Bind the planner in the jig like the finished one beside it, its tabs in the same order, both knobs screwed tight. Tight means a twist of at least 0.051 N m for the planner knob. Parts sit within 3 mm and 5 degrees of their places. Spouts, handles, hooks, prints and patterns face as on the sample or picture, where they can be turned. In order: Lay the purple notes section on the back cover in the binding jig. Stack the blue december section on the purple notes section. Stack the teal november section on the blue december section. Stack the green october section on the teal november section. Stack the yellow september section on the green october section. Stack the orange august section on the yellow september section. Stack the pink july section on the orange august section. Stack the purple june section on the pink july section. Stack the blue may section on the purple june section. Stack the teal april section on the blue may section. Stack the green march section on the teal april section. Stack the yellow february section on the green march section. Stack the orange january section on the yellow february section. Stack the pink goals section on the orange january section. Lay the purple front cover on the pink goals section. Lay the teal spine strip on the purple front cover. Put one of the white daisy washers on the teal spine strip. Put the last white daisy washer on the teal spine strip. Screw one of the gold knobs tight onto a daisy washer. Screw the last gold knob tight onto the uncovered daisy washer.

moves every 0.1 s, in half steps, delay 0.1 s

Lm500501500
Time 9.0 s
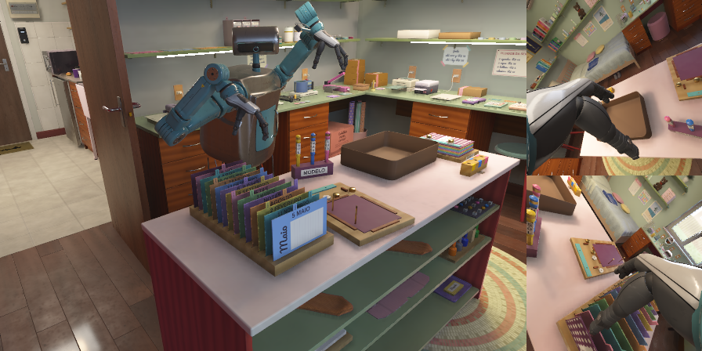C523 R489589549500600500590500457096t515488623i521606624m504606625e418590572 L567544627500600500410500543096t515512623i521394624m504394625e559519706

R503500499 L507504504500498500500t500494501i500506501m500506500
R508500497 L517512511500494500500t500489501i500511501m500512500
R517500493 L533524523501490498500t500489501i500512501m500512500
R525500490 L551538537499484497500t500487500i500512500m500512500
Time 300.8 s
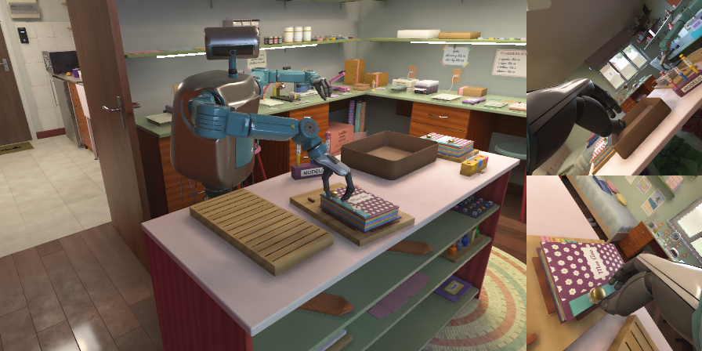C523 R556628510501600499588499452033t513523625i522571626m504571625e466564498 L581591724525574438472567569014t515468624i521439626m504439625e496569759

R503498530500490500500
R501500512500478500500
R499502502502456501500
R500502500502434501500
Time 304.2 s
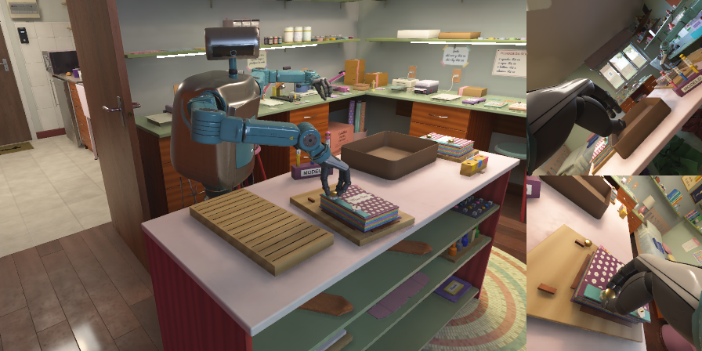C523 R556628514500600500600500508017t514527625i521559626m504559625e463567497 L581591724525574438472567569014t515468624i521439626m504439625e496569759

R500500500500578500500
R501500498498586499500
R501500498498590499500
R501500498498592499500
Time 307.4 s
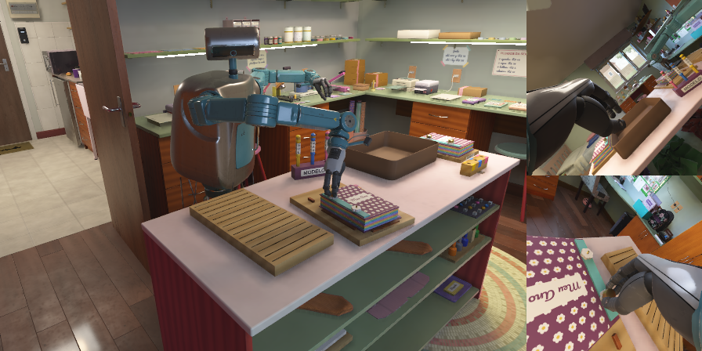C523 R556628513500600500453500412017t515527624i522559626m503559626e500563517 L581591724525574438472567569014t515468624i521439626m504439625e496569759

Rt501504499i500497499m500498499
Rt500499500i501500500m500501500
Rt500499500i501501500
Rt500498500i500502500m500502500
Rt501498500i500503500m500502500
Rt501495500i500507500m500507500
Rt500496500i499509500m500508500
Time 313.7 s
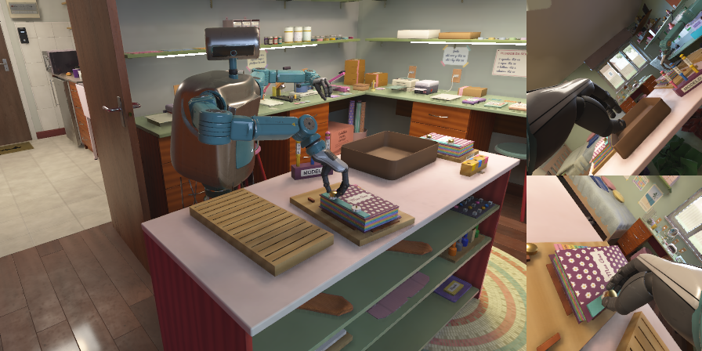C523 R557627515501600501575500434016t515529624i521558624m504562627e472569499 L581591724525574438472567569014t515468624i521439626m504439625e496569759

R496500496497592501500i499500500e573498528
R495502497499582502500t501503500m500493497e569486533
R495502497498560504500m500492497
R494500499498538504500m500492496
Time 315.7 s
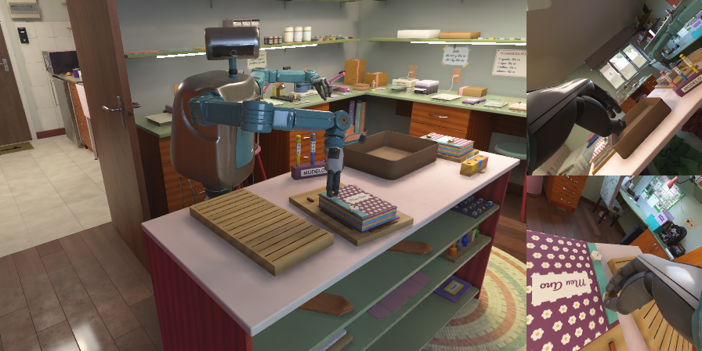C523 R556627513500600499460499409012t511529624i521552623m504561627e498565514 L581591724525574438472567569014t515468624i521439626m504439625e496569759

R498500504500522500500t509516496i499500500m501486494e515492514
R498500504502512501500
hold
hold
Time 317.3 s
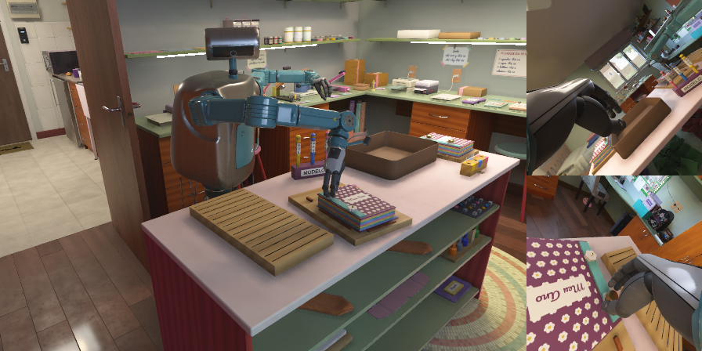C523 R556627514500600500453500412032t514522624i521569625m504570626e500564516 L581591724525574438472567569014t515468624i521439626m504439625e496569759

hold
Ri500500501
Ri500500501
hold
Rt500499500i500501500m500501500
R500496500
R500490500
R500482500e501486503
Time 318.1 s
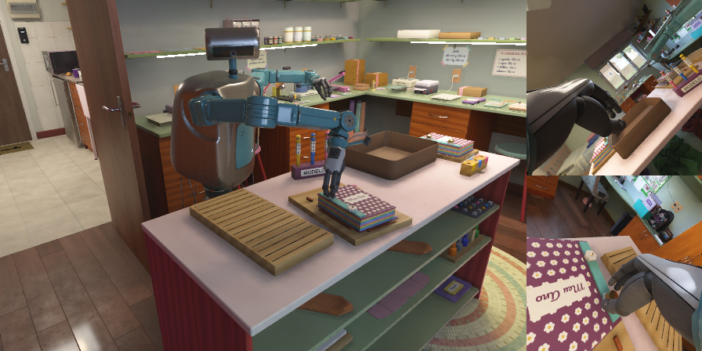C523 R556627514500600500453500412030t515524624i521570626m504570625e500563516 L581591724525574438472567569014t515468624i521439626m504439625e496569759

R501476503500498500500e500478504
R506478510498492499500e503474508
R511486519500484500500e503478508
R520494528500476500500e508488511
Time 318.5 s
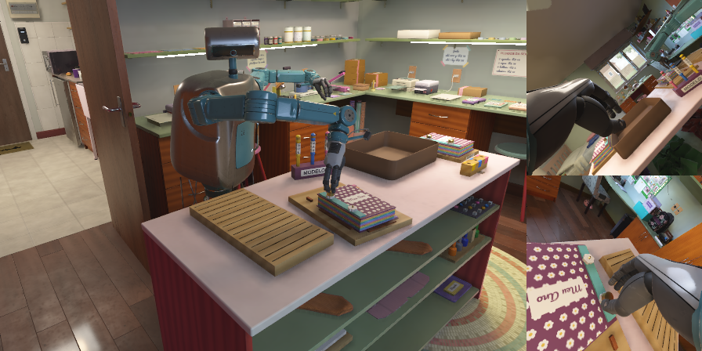C523 R557623515500600500457500410031t515524624i521570626m504570625e500559517 L581591724525574438472567569014t515468624i521439626m504439625e496569759

R524498537500468500500e512494513
R526500542500464500500e508494511
R526500542500462500500e508492511
R526500542500462500500
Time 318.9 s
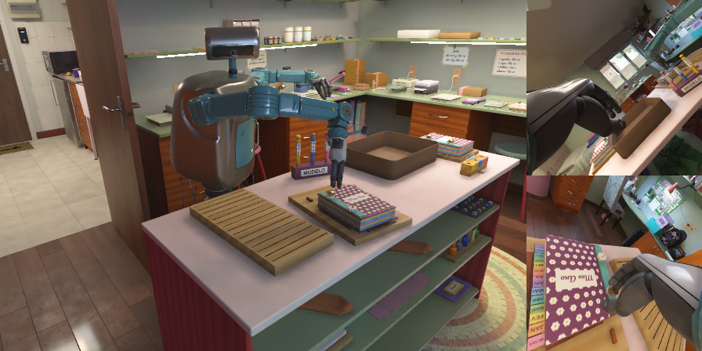C523 R562622523500600500479500402031t515524624i521570626m504570625e502557520 L581591724525574438472567569014t515468624i521439626m504439625e496569759

R528500543500462500500
R528498543500462500500
R526500542500462500500
R526500542501462498500
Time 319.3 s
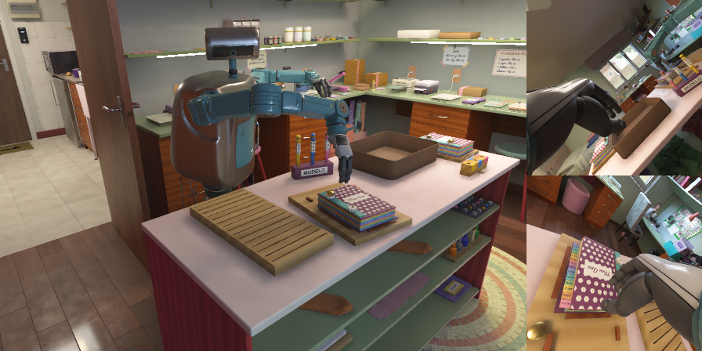C523 R568622532500600499508499400031t515524624i521570626m504570625e504556522 L581591724525574438472567569014t515468624i521439626m504439625e496569759

R528500543501462498500
R528500543500462500500
R526500542500462500500
R526500542500464500500
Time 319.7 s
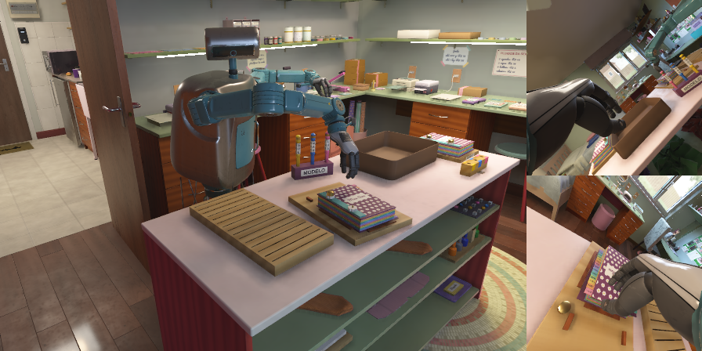C523 R573622542500600499536499407031t515524624i521570626m504570625e506556524 L581591724525574438472567569014t515468624i521439626m504439625e496569759

R527502540500464500500
R524510537502466501500
R520520532503472499500
R513536522501482498500
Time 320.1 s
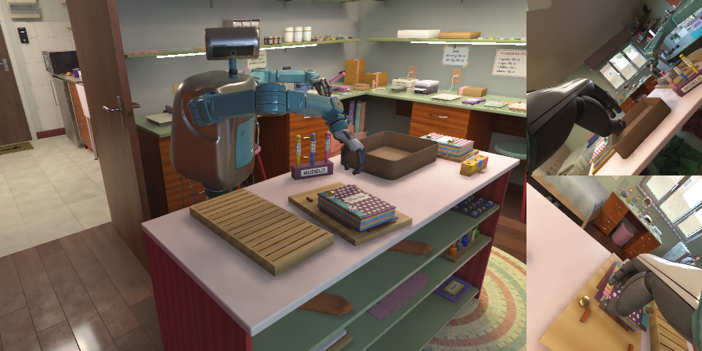C523 R579624551500600500561500420031t515524624i521570626m504570625e508558526 L581591724525574438472567569014t515468624i521439626m504439625e496569759

R508548511500490500500
R503554504500496500500
R500550500e505524503
R500536500e504514504
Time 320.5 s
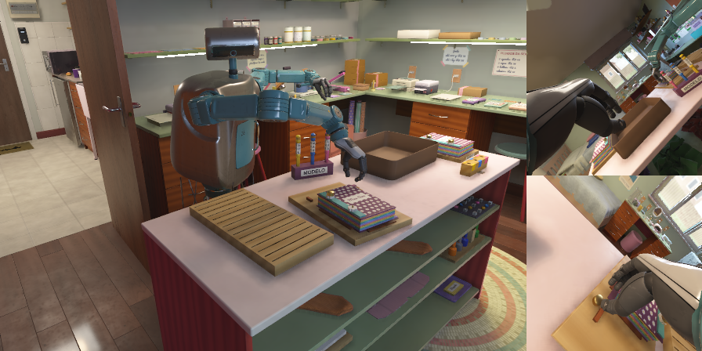C523 R580635552500600499564500423031t515524624i521570626m504570625e510564527 L581591724525574438472567569014t515468624i521439626m504439625e496569759

R500522500
R500510500
R500506500
hold
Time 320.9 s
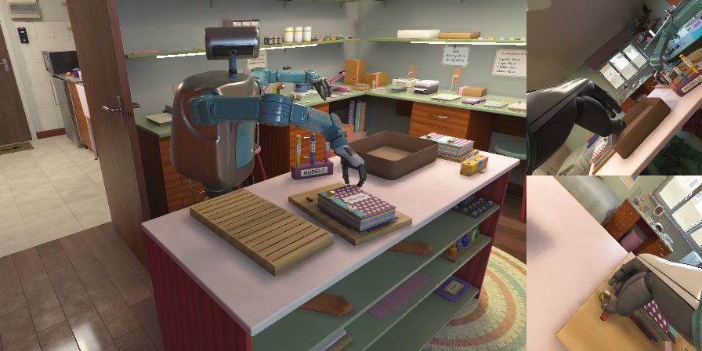C523 R580638552500600500564499423031t515524624i521570626m504570625e510565528 L581591724525574438472567569014t515468624i521439626m504439625e496569759

hold
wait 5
R499504497
R500508496
R500514496
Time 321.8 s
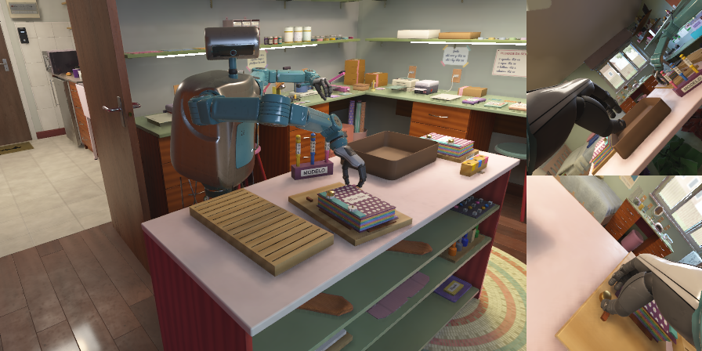C523 R580639552500600500564499423031t515524624i521570626m504570625e510566527 L581591724525574438472567569014t515468624i521439626m504439625e496569759

R499520497
R501518498
R500512500
hold
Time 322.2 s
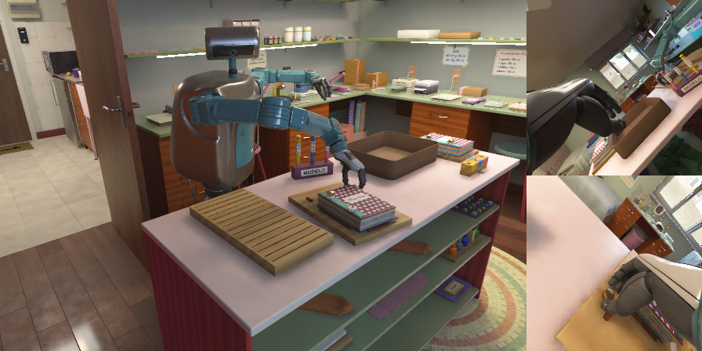C523 R580642552500600500564499423031t515524624i521570626m504570625e510568528 L581591724525574438472567569014t515468624i521439626m504439625e496569759

hold
R500504500
Rt501499501
hold
Ri500499500
Rt501502500i500497500m500497500
Rt500505500i500494500m500495500
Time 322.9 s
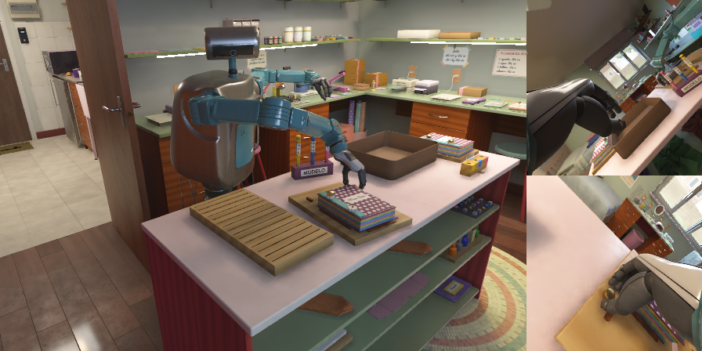C523 R580642552500600500564500423030t515524625i521569626m504570625e510568527 L581591724525574438472567569014t515468624i521439626m504439625e496569759

hold
Rt500505500i500494500m500495500
Rt501506500i500494500m500495500
Rt501507500i500494500m500495500
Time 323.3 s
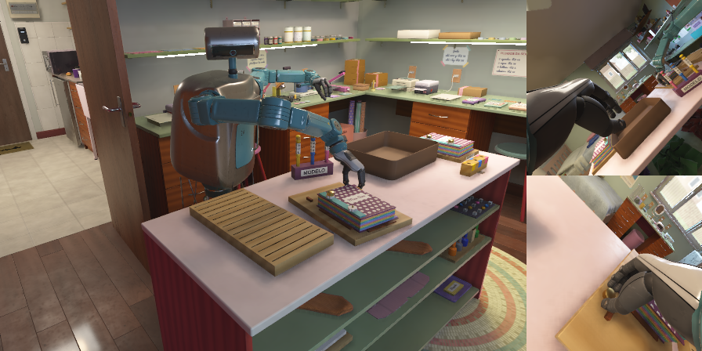C523 R580642552500600500564500423022t514526625i521562626m504564625e510568527 L581591724525574438472567569014t515468624i521439626m504439625e496569759

Rt501507499i500494500m500495500
Rt501504499i500499500m500495500
Rt501506499i500498499m500499500
Rt501510498i500495498
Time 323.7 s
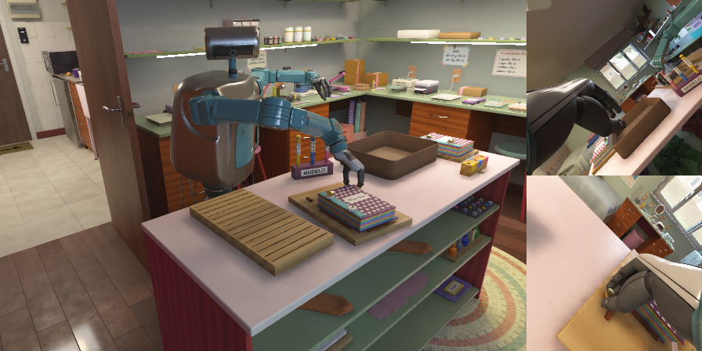C523 R580642552500600500564500423018t514526625i521560626m504560626e510568527 L581591724525574438472567569014t515468624i521439626m504439625e496569759

Rt502514497i500493498m500499499
Rt502517496i499492498m500497498
R501504498
R501494498
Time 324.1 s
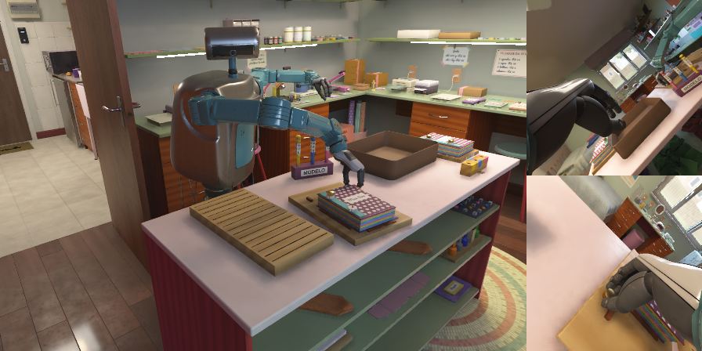C523 R580642552500600500564500423017t514527625i521559626m504560625e510568527 L581591724525574438472567569014t515468624i521439626m504439625e496569759

R501482498
R501458498i500491497m501496499
R500438500e493462496
R499430497e489456495
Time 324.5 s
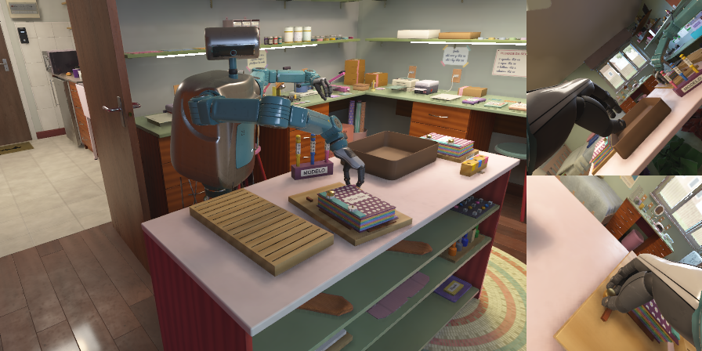C523 R580636552500600500564500423016t515529625i521559626m504561625e509563527 L581591724525574438472567569014t515468624i521439626m504439625e496569759

R498430495500498500500e488458494
R495442479500494500500e477470479
R492460462500490500500e469480469
R488480440500486500500
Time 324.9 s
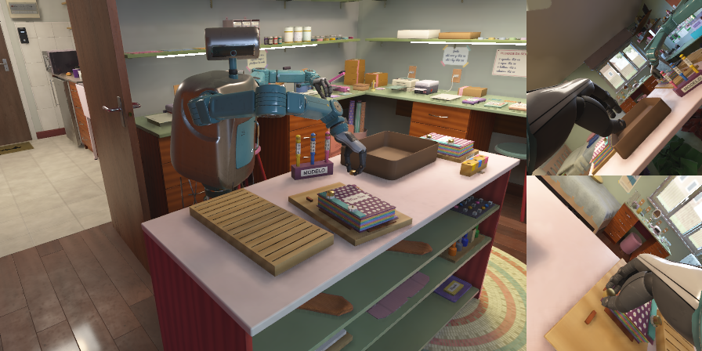C523 R579623549501600499567499425016t515529625i522559626m504561626e505556523 L581591724525574438472567569014t515468624i521439626m504439625e496569759

R482494424500482500500
R480500416500480500500
R481500414500480500500
R481500414500480500500e438502455
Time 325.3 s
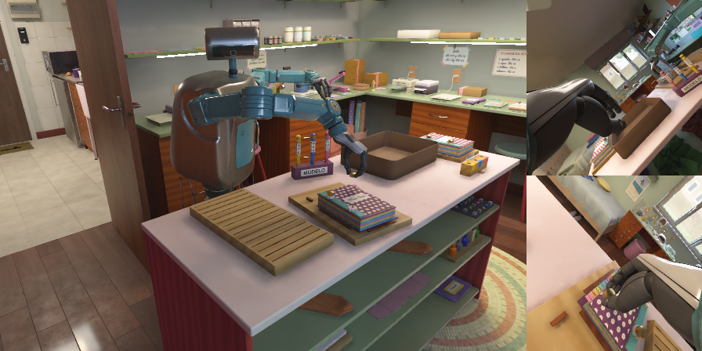C523 R576621532501600500576499435016t515529625i522559626m504561626e492558511 L581591724525574438472567569014t515468624i521439626m504439625e496569759

R479502413500478500500
R479500413500478500500
R482502412500480500500
R481500414500480500500
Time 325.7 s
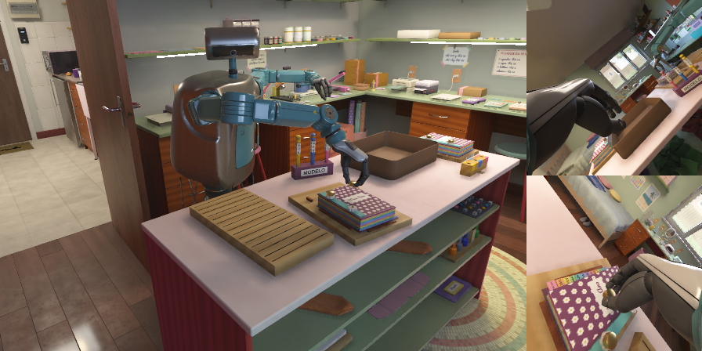C523 R571621513501600500585499448016t515529625i522559626m504561626e480560503 L581591724525574438472567569014t515468624i521439626m504439625e496569759

R481500414500480500500
R482500419500480500500
R484500429500482500500e478502491
R489500452500488500500e485502495
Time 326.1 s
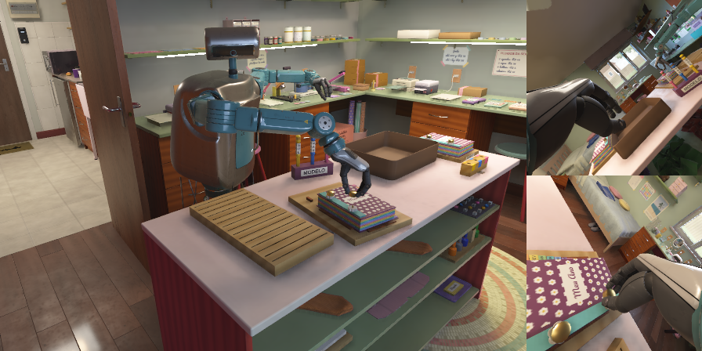C523 R567621496501600500592500461016t515529625i522559626m504561626e472562499 L581591724525574438472567569014t515468624i521439626m504439625e496569759

R494498472498494499500e493506496
R496500487e496502498
R498500495499498502500
hold
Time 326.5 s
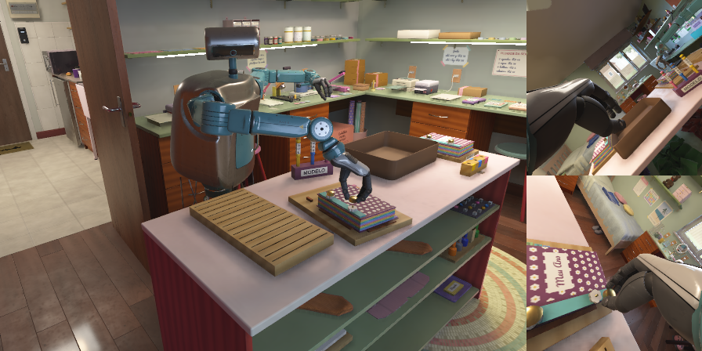C523 R566621490501600500594499465016t515529625i522559626m504561626e471563499 L581591724525574438472567569014t515468624i521439626m504439625e496569759

hold
R500500500
Rt502514497m500495498
hold
hold
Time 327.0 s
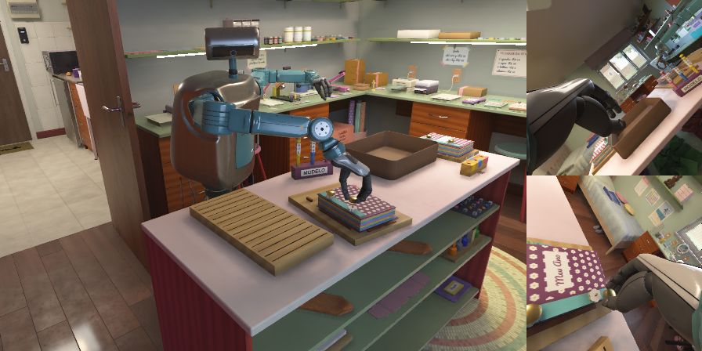C523 R566621490500600500594500466016t515529625i522559626m504561626e471563499 L581591724525574438472567569014t515468624i521439626m504439625e496569759

hold
R501502503
R503506508
R504510513
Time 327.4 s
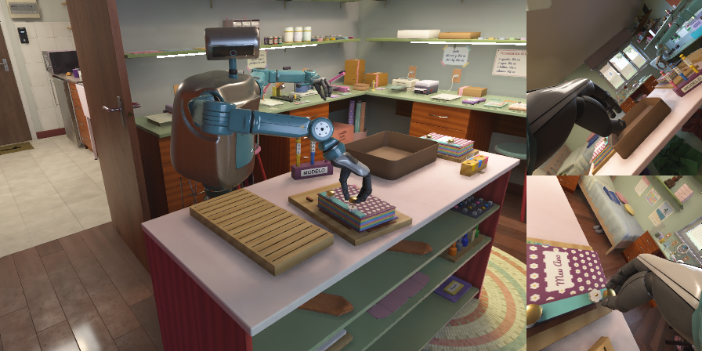C523 R566621490500600500594500466016t515529625i522559626m504560626e471563499 L581591724525574438472567569014t515468624i521439626m504439625e496569759

R505514516
R504516513
R501516507
R501512503
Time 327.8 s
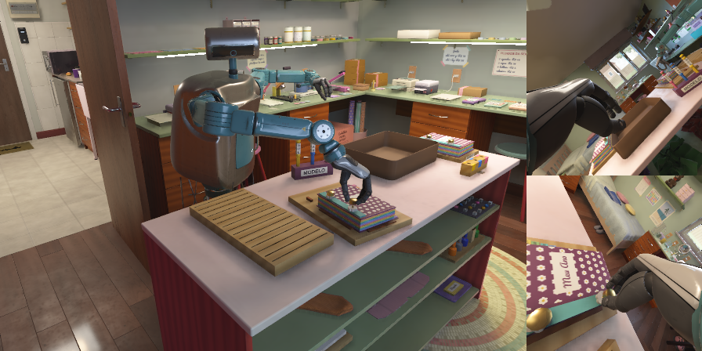C523 R567625493500600500594500466016t515529625i522559626m504560626e472564499 L581591724525574438472567569014t515468624i521439626m504439625e496569759

R500508500
R501508498
R501508498
R500506500
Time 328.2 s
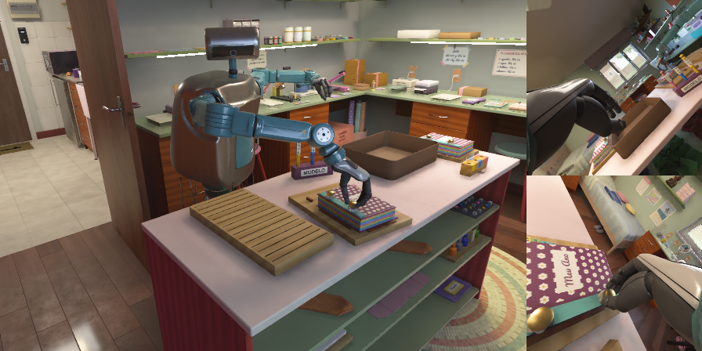C523 R567627493500600500594500466016t515529626i522559626m504560625e472565499 L581591724525574438472567569014t515468624i521439626m504439625e496569759

R500504500
R500504500500508500500
R500504500500522500500
R501504498500542500500
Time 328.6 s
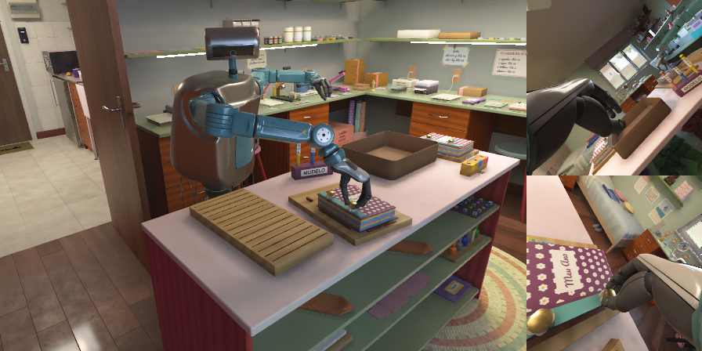C523 R567627493500600500591500459016t515529625i522559626m504560625e473565500 L581591724525574438472567569014t515468624i521439626m504439625e496569759

R501504498500558500500
R501504498500570500500e538488517
R501504498500576500500
R501504498500574500500
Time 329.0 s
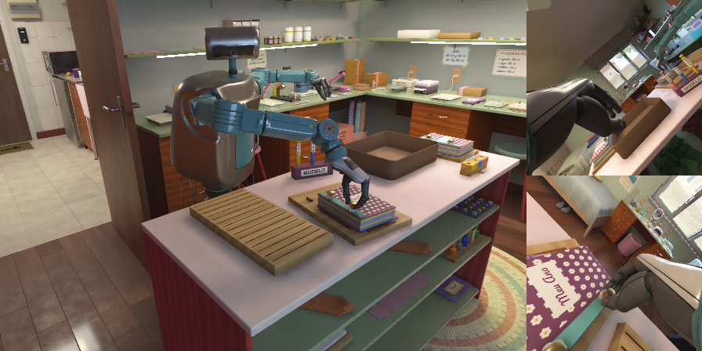C523 R567627493501600500561500421016t515529625i522559626m504560625e480563503 L581591724525574438472567569014t515468624i521439626m504439625e496569759

R501504498499568502500
R501504498499550502500
R500504500500532500500e528498516
R500502500498516499500
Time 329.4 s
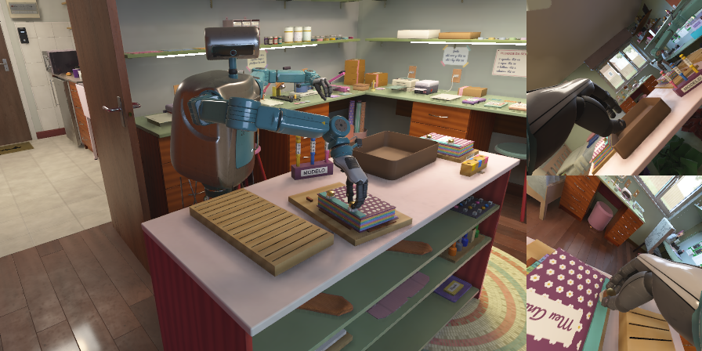C523 R567627493500600500528500404016t515529625i522559626m504560625e488563507 L581591724525574438472567569014t515468624i521439626m504439625e496569759

hold
hold
R500504500500510500500
R501504498500524500500
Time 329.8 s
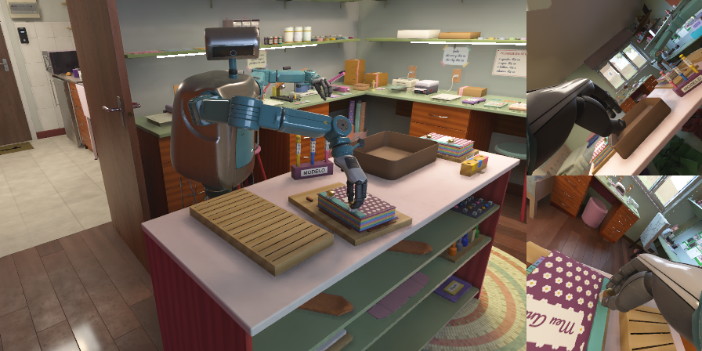C523 R567627492501600499523499403016t515529625i522559626m504560625e490562508 L581591724525574438472567569014t515468624i521439626m504439625e496569759

R501504498502542501500
R501502498500554500500
R501502498500548500500
R500502500500534500500
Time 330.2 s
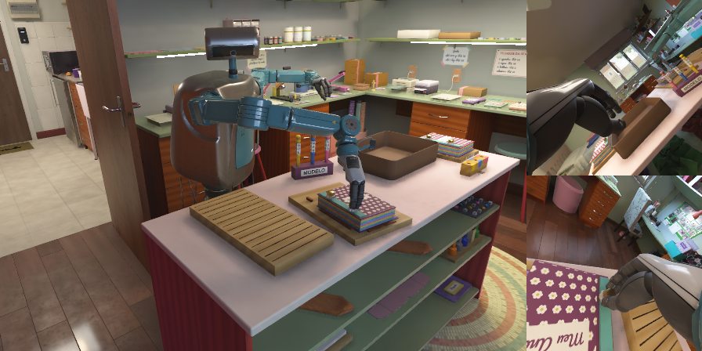C523 R567627492500600500491500400016t514529625i522559626m504560625e497564513 L581591724525574438472567569014t515468624i521439626m504439625e496569759

R500500500499518502500
Re511496510
R500496500
hold
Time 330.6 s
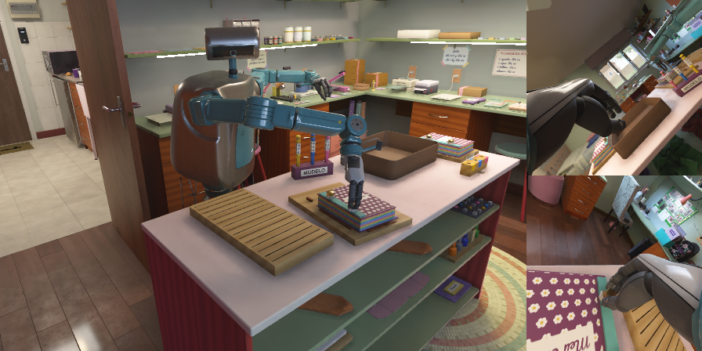C523 R567627492499600500483500402016t515529625i522559626m504560625e500564516 L581591724525574438472567569014t515468624i521439626m504439625e496569759

hold
Rt501511497i499494498m500496498
R501500498t500504499i500498499m500499499
R501502498t500499500i500501500m500501500
Rt500499500m500502500
R496502494t500499500i500502500m500502500
R495502488t500498500i500503500m500503500
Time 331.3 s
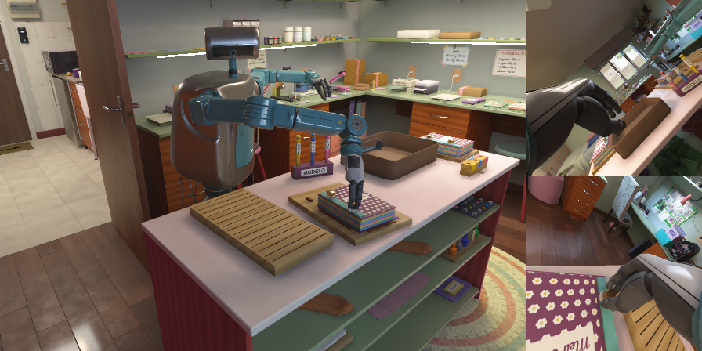C523 R567627492500600500483499401020t514526626i522560626m504562625e499564515 L581591724525574438472567569014t515468624i521439626m504439625e496569759

R504502484t501496499i500507500m500506500
R515502479t501495498i500510499m500509500
R514502473t501498498m500507500
R505502469t500501498i499505500
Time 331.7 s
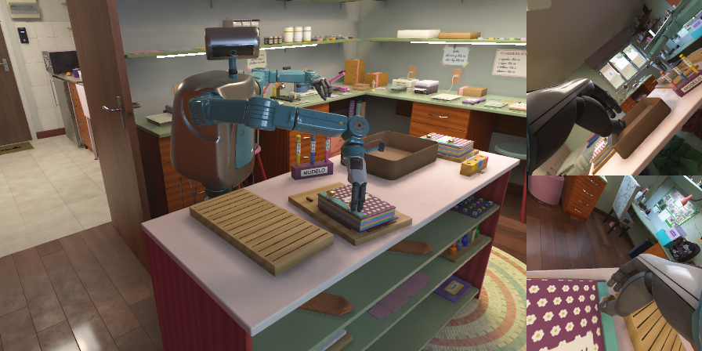C523 R569627488499600500483500402037t516518625i522569625m504570625e501566517 L581591724525574438472567569014t515468624i521439626m504439625e496569759

R490500470t499504499
R478500478t498505499
R470502489t496505500
R467502503t494503500
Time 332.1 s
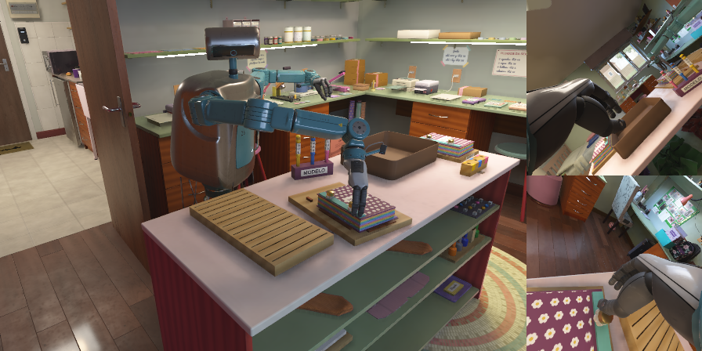C523 R566627483500600499482499402032t519524623i521571626m504571625e498566514 L581591724525574438472567569014t515468624i521439626m504439625e496569759

R471502517t494499501
R481502529t495496501e483484489
R497502532t497495501e497488501
R511502532t499494501
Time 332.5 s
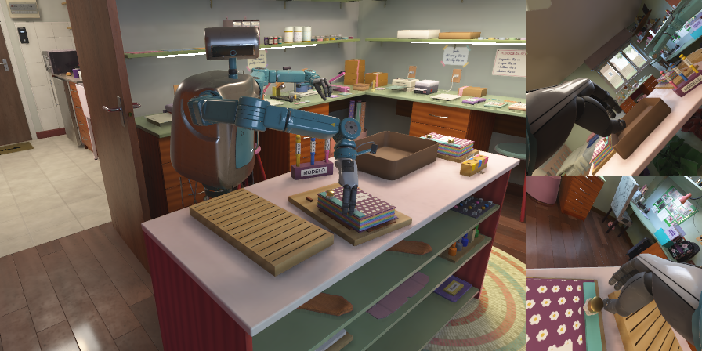C523 R562627487500600499483499402031t512525624i521571626m504571625e494563511 L581591724525574438472567569014t515468624i521439626m504439625e496569759

R521502524t501495501
R529500513t504496501
R530500497t505498501
R525500486t505500500
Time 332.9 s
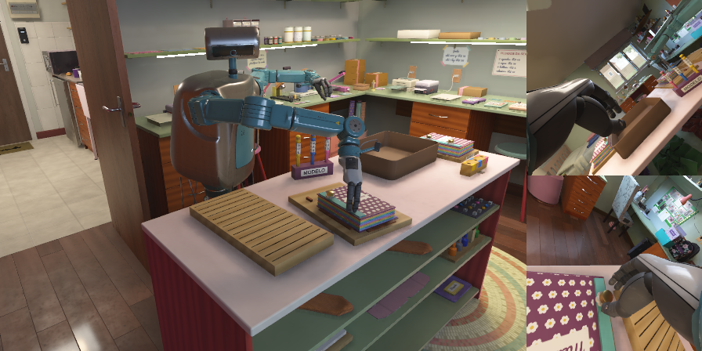C523 R567627490499600500483500401037t513519625i521571626m504571625e499565515 L581591724525574438472567569014t515468624i521439626m504439625e496569759

R514502476t504502500
R504502471
R492500471t501504500
R480500477t500504500
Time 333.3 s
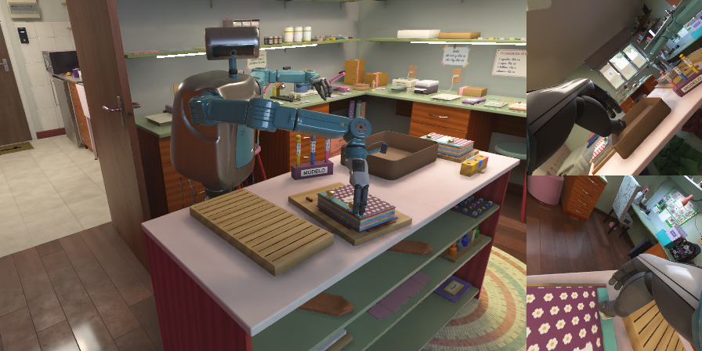C523 R568627485500600500483500402037t518519625i521571626m504571625e501566516 L581591724525574438472567569014t515468624i521439626m504439625e496569759

R470500489t498504499
R467502503t495503499
R473502518t493499500
R484502528t494496501
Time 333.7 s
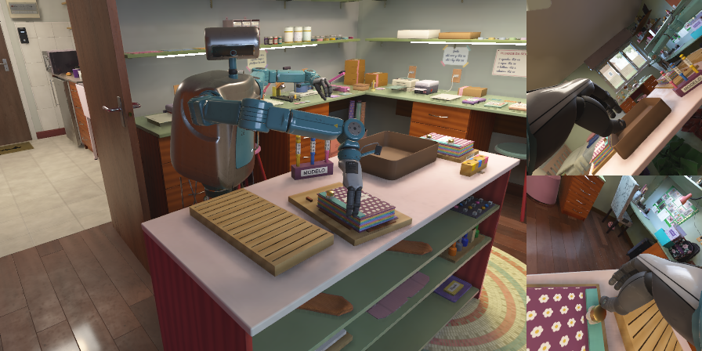C523 R562627484500600499482499402028t516528623i521571626m504571625e495565512 L581591724525574438472567569014t515468624i521439626m504439625e496569759

R497502532t497493501
R510502534t499492501
R522500527t501493501e520498517
R530500515t503495501e529500523
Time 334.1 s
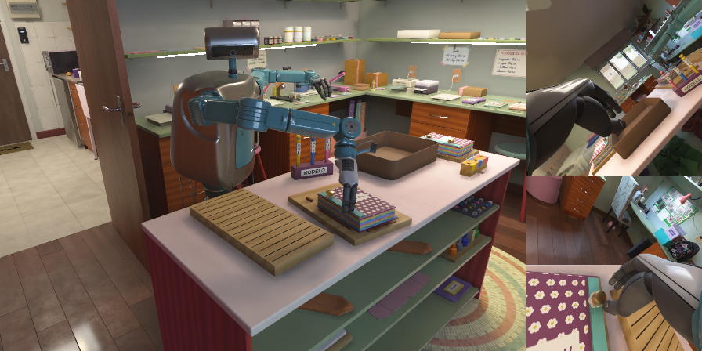C523 R564628490500600499483499401035t511521624i521571626m504571625e496564513 L581591724525574438472567569014t515468624i521439626m504439625e496569759

R530500497t504498500e524502523
R525502486t505500500
R514500476t504502500
R505500471
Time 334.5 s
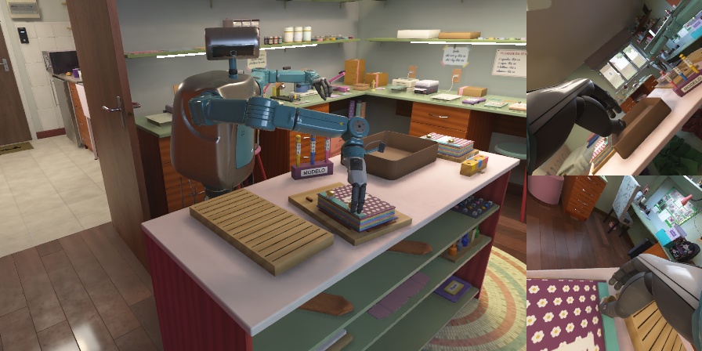C523 R569628488499600500483500402039t516517625i521571626m504571625e501566517 L581591724525574438472567569014t515468624i521439626m504439625e496569759

R492500471t501504500
R480502478t500505500
R470500489t498504499
R468502502t495503499
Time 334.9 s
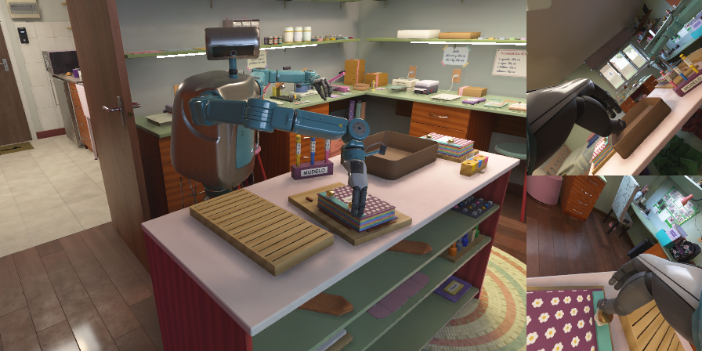C523 R565628483500600499482499402030t520526624i521571626m504571625e498565514 L581591724525574438472567569014t515468624i521439626m504439625e496569759

R473502518t493499500
R481500529t494496500
R492500538t496494501
R503500542t499493501
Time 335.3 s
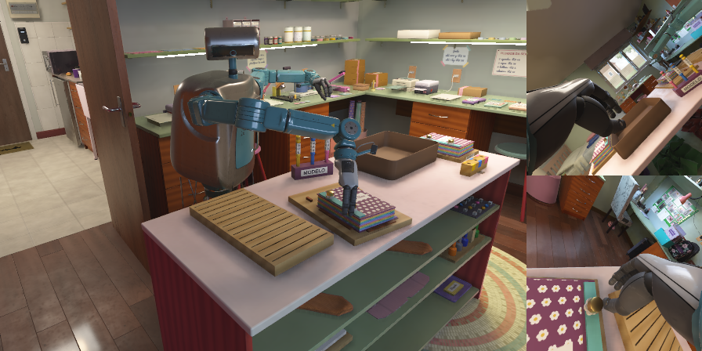C523 R561628488500600499483499402030t513526623i521571626m504571625e494564511 L581591724525574438472567569014t515468624i521439626m504439625e496569759

R521500533t500494501
R535500520500498500500t502498501e531498527
R528500507500488500500t502501500
R511498501500474500500t502502500
